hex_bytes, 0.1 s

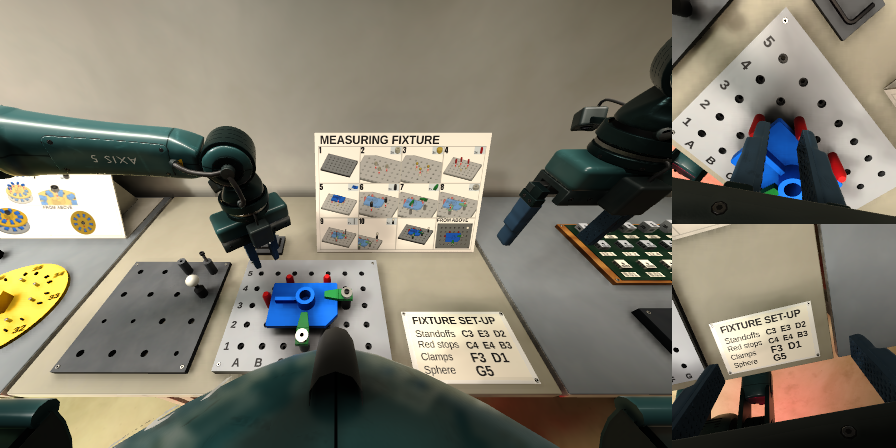R 306 235 221, 0 100 0, 100 0 0, 110. L -137 347 268, 0 100 0, 82 0 58, 26. Base. Head 0 44. Camera 477, 0 69 72, 100 0 0

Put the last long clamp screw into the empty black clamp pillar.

8008008008008008000008FD7738047FF7F8688C46800800800800800
